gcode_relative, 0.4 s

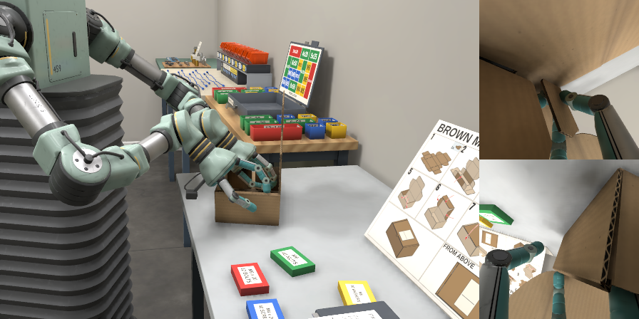R 586 -89 64, 76 -3 -65, 9 99 7, 53, tips 0 -34 147, 30 18 146, -31 17 147. L 604 139 28, 75 5 -66, -4 100 2, 0, tips 0 9 145, 4 -4 145, -6 -4 146. Base. Camera 703 -1127 478, -14 95 -29, 99 15 2

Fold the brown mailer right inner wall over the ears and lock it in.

T1 G91 G1 X0.3 Y0.1 Z-5.5 A0.0 B0.0 C0.0 S38.6
T1 M100 (index) -0.6 -0.9 0.5
T2 G91 G1 X0.0 Y0.0 Z0.0 A0.0 B0.0 C0.0 S33.1
